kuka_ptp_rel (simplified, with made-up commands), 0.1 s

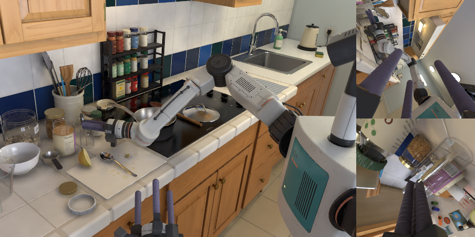R joints 127 59 28 106 -31 66 22, 784 -464 1010, 96 -28 -1, -1 1 -100, 8. L joints 85 51 71 108 65 -67 -37, 540 1 1058, 0 -88 47, 0 47 88, 82. Torso joints 662. Camera 598 690 1618, -13 -89 -44, -99 11 8

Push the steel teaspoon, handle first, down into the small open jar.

R: PTP_REL {A1 0.17, A2 0.05, A3 -0.02, A4 0.08, A5 0.12, A6 -0.05, A7 -0.12}
R: GRIP(18.1)
